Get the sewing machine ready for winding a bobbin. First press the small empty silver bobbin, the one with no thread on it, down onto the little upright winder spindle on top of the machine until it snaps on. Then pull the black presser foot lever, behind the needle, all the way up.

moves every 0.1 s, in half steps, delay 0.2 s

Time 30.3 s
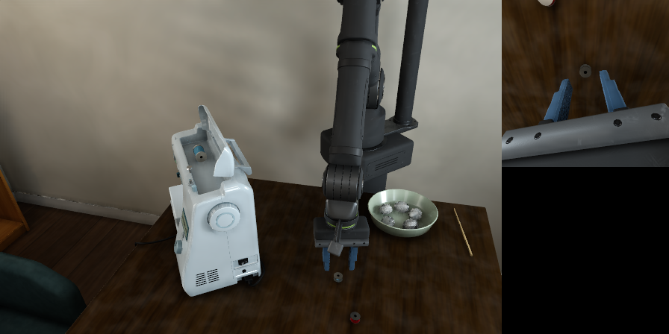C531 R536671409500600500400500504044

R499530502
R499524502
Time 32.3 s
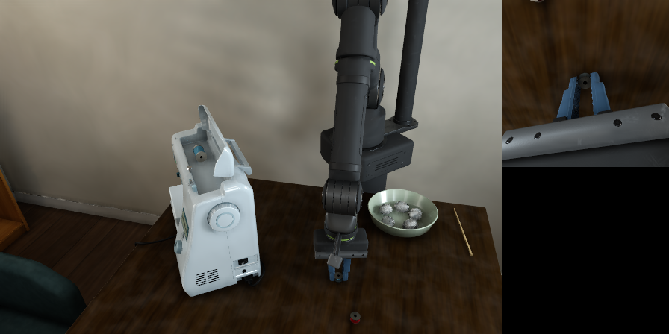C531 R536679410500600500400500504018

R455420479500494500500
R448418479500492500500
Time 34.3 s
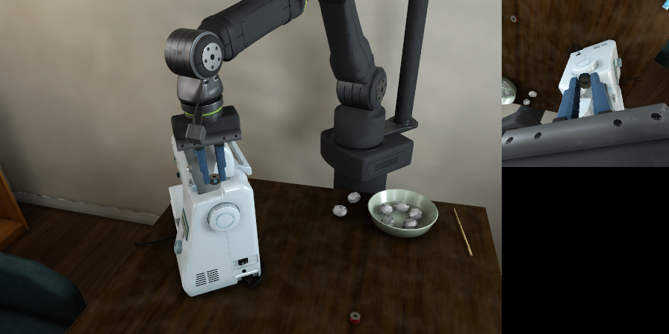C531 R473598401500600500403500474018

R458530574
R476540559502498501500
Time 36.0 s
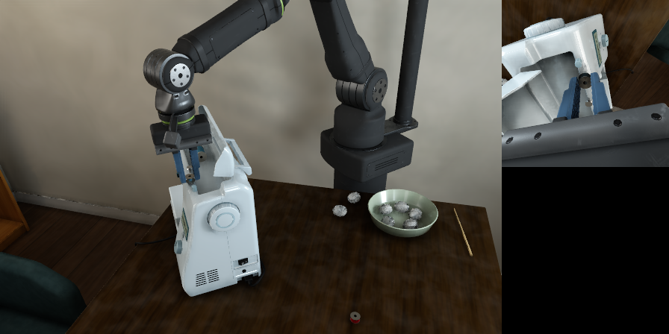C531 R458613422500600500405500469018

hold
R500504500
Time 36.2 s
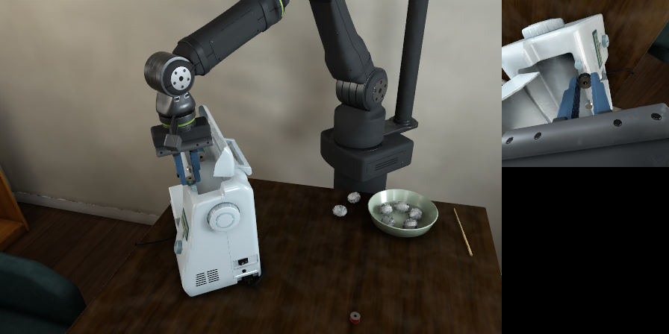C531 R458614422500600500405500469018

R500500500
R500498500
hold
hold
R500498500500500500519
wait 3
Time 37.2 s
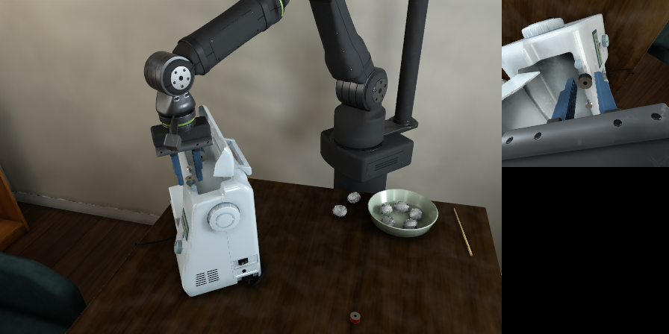C531 R458613422500600500405500469037

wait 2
R500472500499500502500
R500440500499500504500
R497414503499502515500
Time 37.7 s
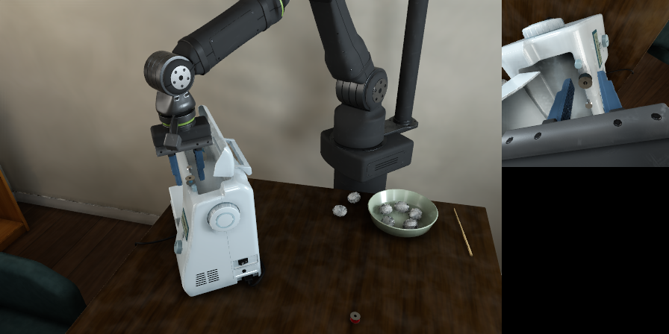C531 R458613422500600500405500469037

R495402509502504524500
R498398516506506530500
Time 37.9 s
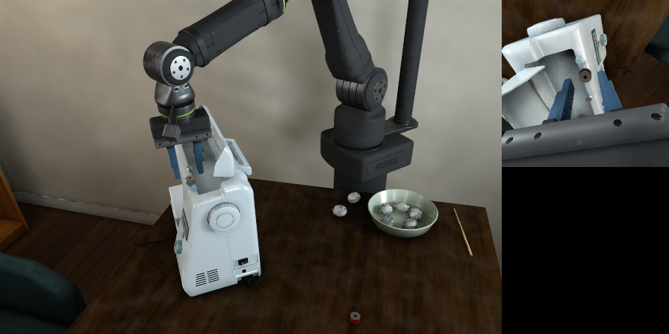C531 R458607422499600500405499469037

R503402527512508532500
R517412545513508533500
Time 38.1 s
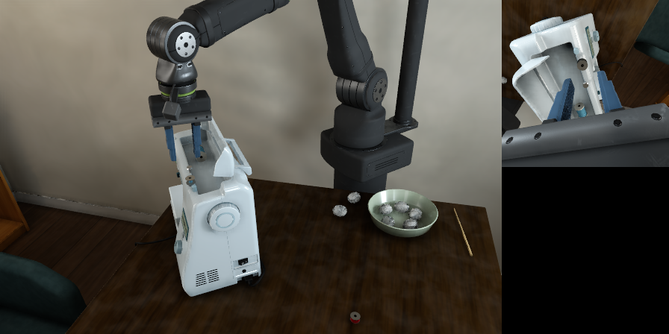C531 R458596422490599500405490471037

R533430561517510530500
R550466572523508525500
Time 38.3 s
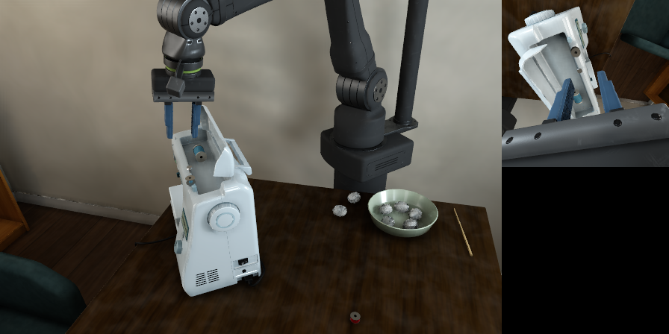C531 R458585425478597505406480473037

R562502574528504521500
R569526573532502518500
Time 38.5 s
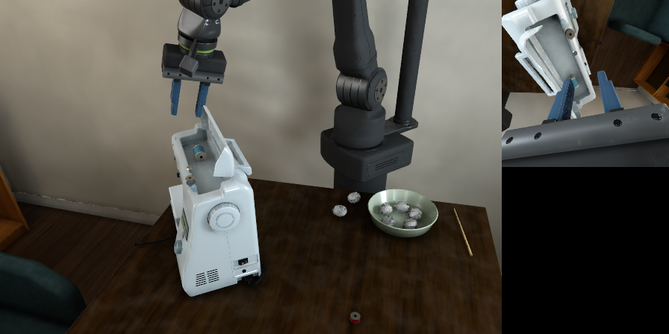C531 R462577432467594511408470475037

R568540564532498516505
R567548555535494515500
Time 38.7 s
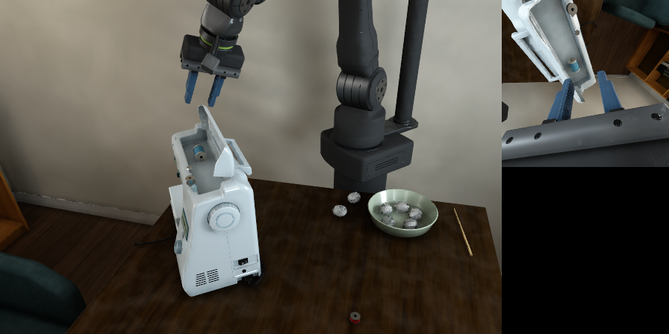C531 R468577440459589521410465473037

R559550548533492514515
R551550540533488514500
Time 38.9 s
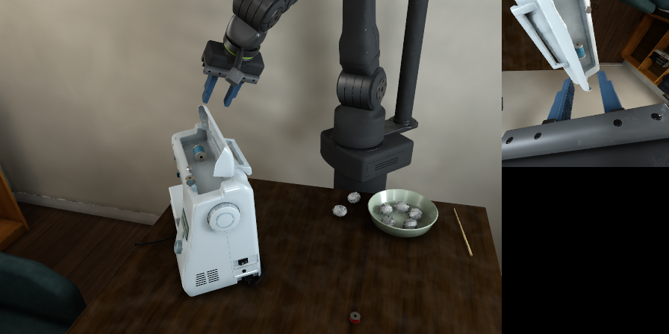C531 R476581447453583531413463468037

R549548535531486514509
R546550532531484514500
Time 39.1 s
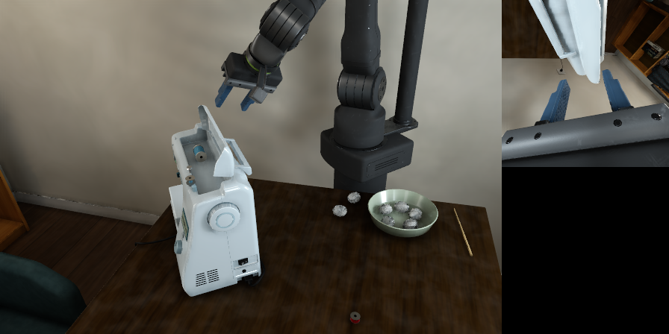C531 R483586453447575539416462461052

R540548530529482513508
R533550525529482513500
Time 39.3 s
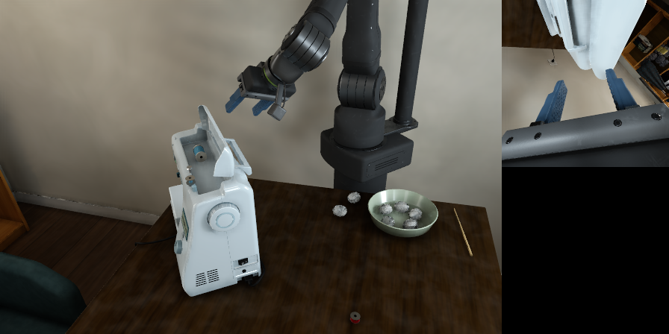C531 R488592457441567545421463451061

R530550522529482513508
R525550520529480513500
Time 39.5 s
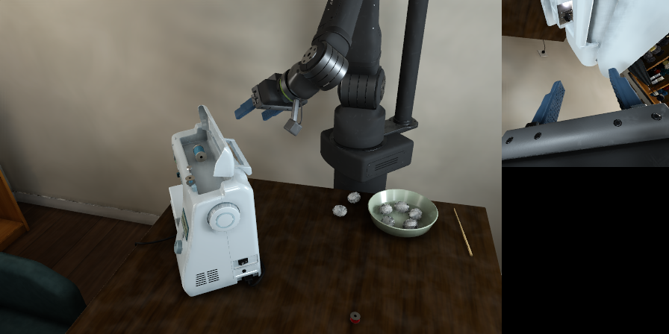C531 R492597460434558548427465442069

R520550520530480511508
R515554518531482509500
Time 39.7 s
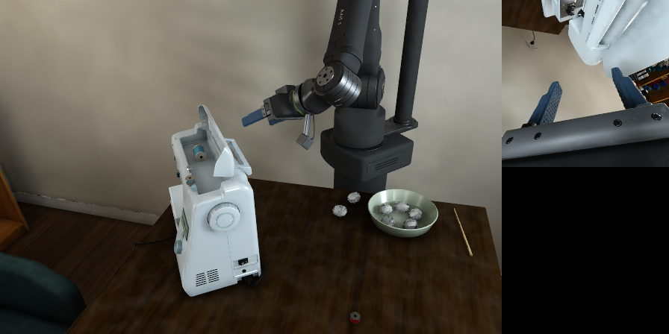C531 R496602462428549549433468433077

R509556516531482509508
R500558517531482509500
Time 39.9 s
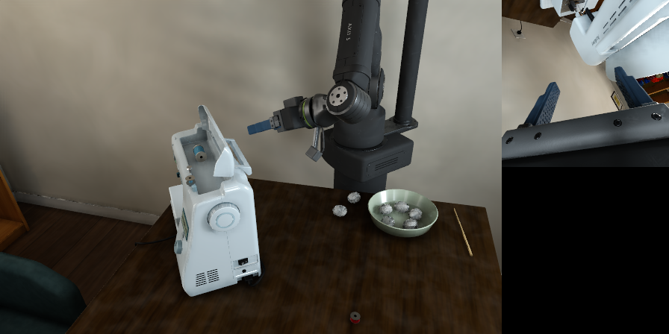C531 R498608464422540548440473425085

R490564515531482509512
R475570516529486509500
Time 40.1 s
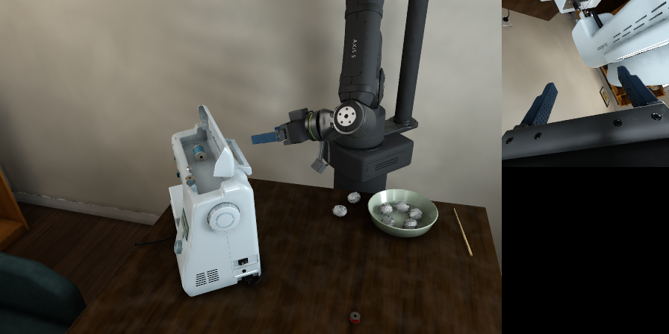C531 R499614466418532547446480418093

R460576517529488509505
R445578516522490508500
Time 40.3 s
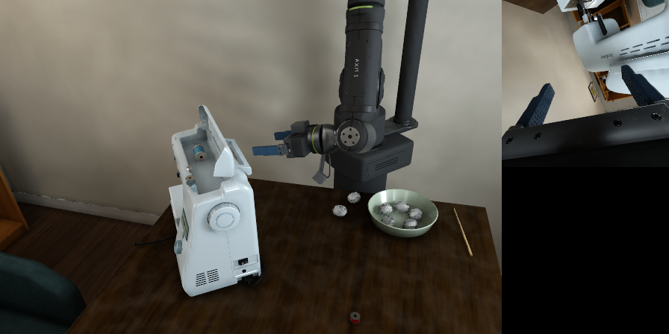C531 R498621468413523544453488413105

R437576515512492507500
R442560513505498504500
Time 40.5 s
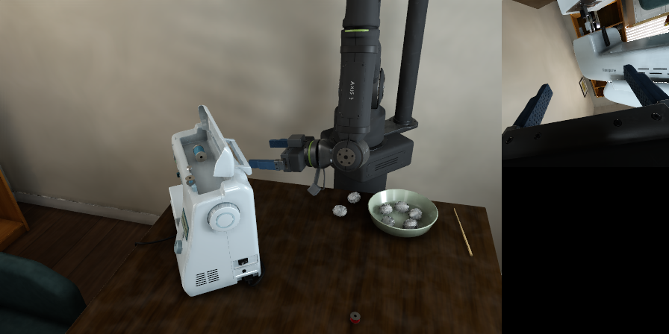C531 R494629470411515542457496410110

R453542510501504503500
R475522505499504502500
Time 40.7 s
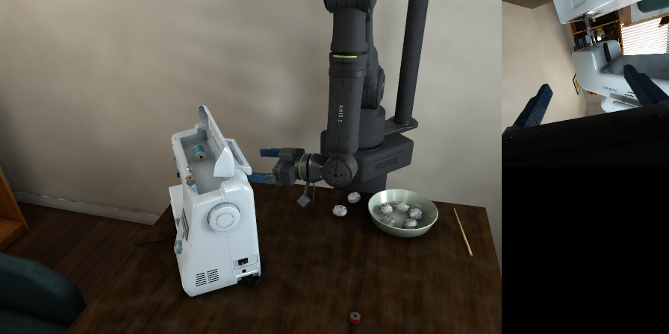C531 R487637472409510540460500409110

hold
R500500500
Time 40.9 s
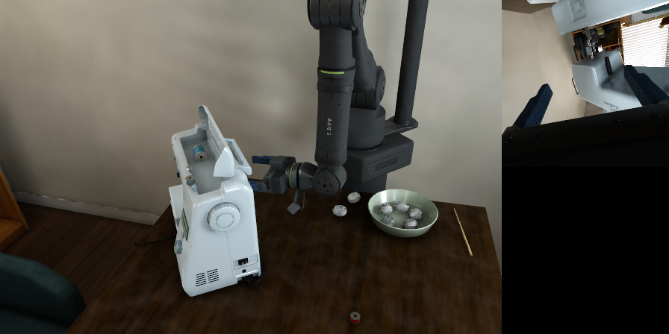C531 R481642473409509542458501409110

hold
R497500501
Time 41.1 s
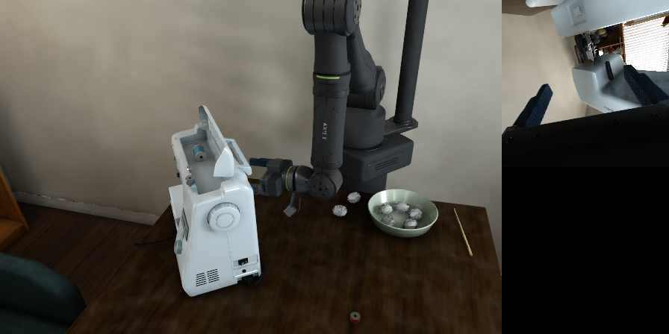C531 R480643473410509542458500409110

R487500506
R474500512
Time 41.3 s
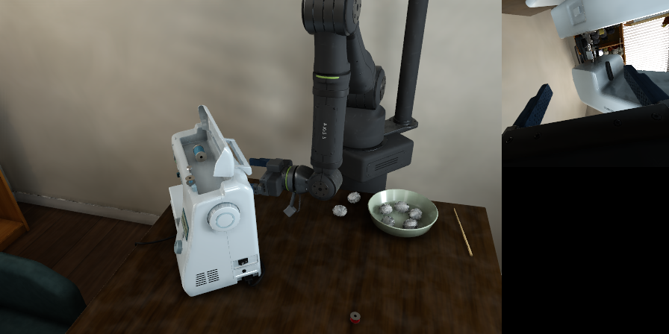C531 R480643473410509542458500409110

R461500518
R454500519
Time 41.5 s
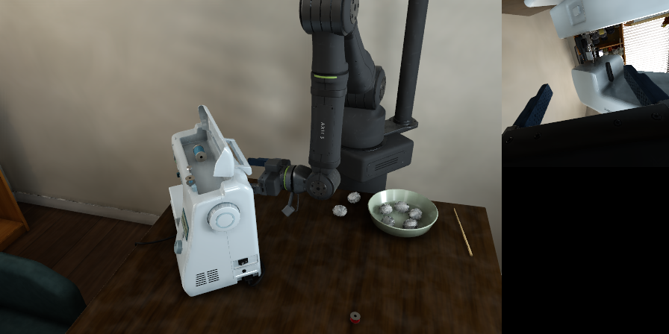C531 R478643474410509542458500409110

R456500522
R460500521
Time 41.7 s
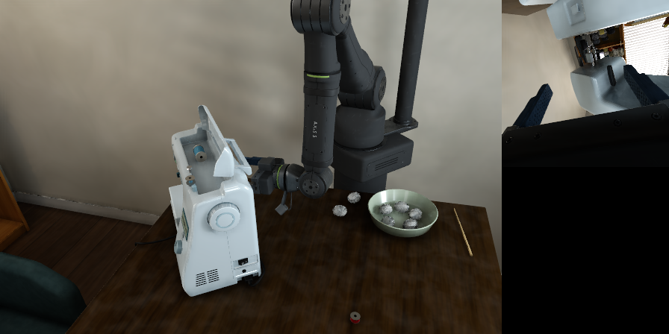C531 R474643476410509542458500409110

R468500516
R475500514
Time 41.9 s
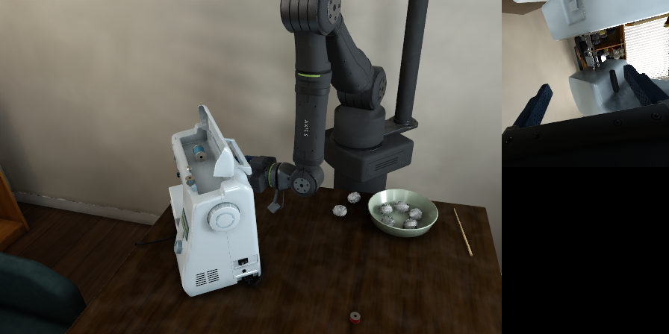C531 R469643479410509542458500409110

R485500512
R491500507
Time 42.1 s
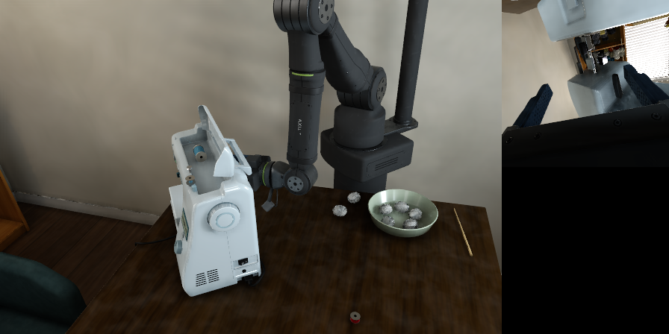C531 R466643480410509542458500409110

R504500506
R516498508
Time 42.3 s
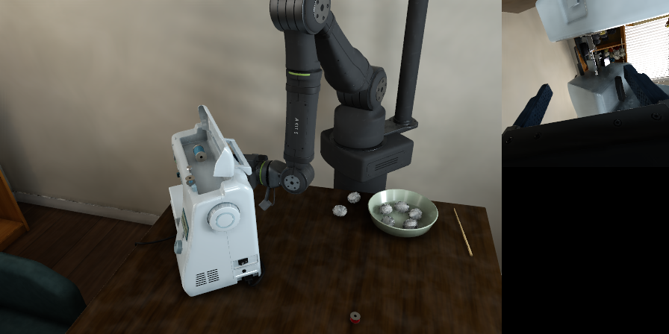C531 R464643481410509542458500409110

R521496508
R521496508
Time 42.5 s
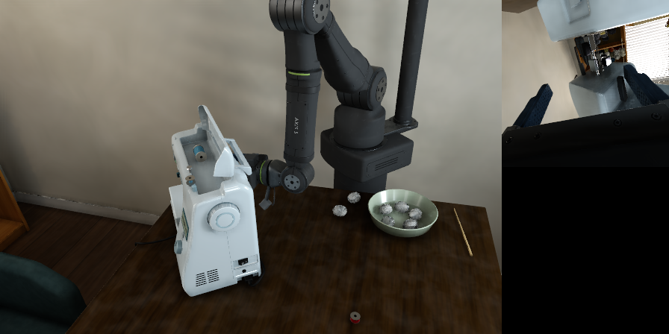C531 R465643482410509542458500409110

R519492507
R517490506
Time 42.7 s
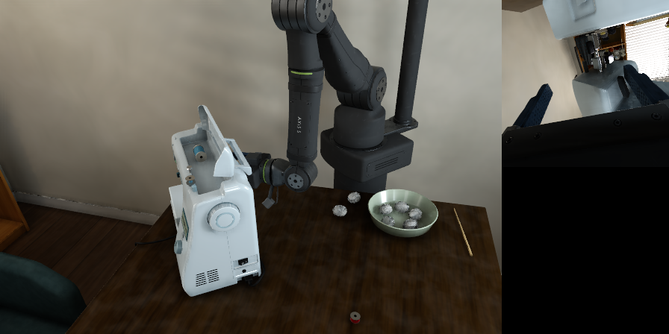C531 R467643483410509542458500409110

R515488506
R512488507
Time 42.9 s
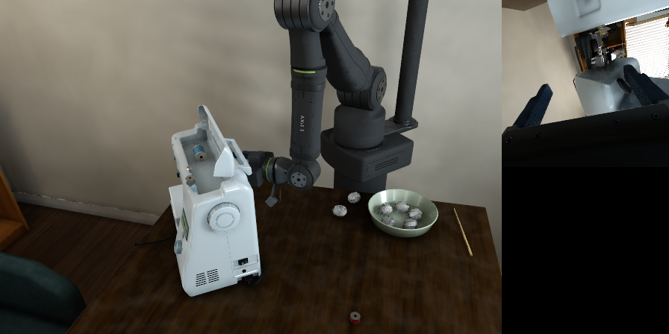C531 R469642483410509542458501409110

R509488505
R507490505
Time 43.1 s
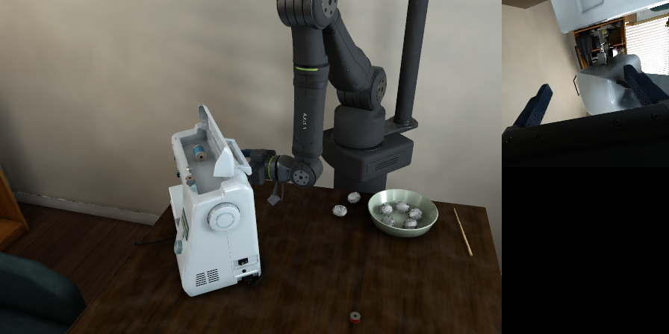C531 R470641484410509542458501409110

R505492504
R503492503
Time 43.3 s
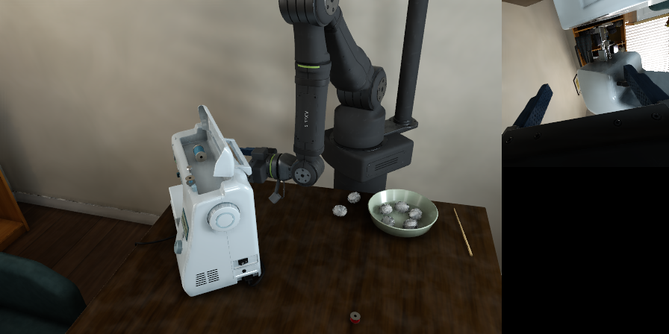C531 R471640484410509542458501409110

hold
hold
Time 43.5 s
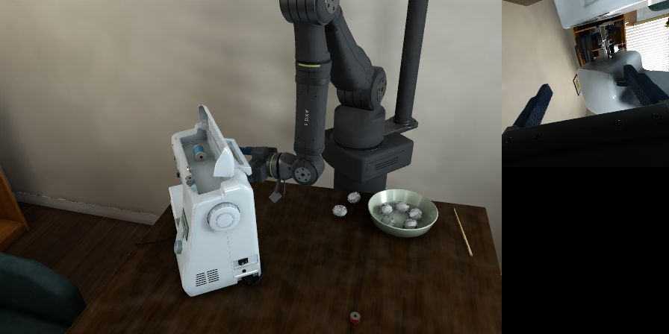C531 R471640484410509542458501409110

R513504494
R525512486
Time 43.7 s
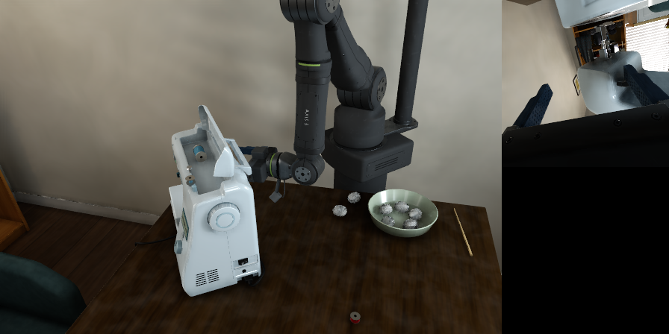C531 R471640484410510542458502409110

R550512476
R573504476
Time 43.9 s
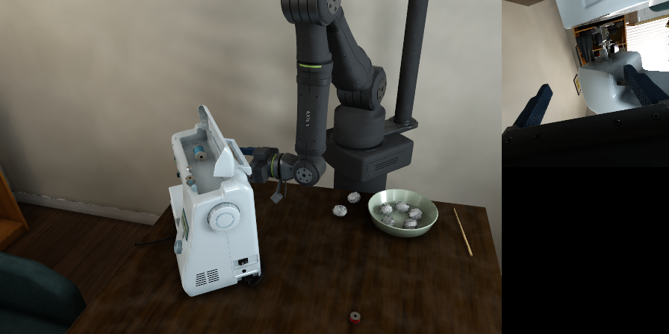C531 R473641483410509542458501409110

R589500473
R589500473
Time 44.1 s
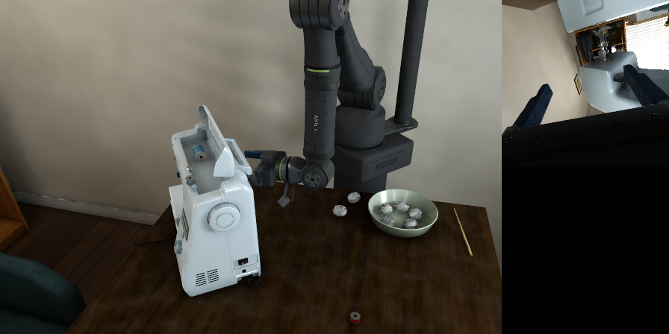C531 R479642480410509542458500409110

R572500478
R553500483
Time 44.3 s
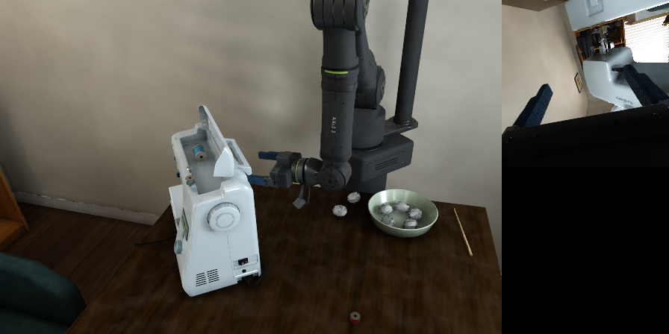C531 R489641478410509542458500409110

R529502491
hold
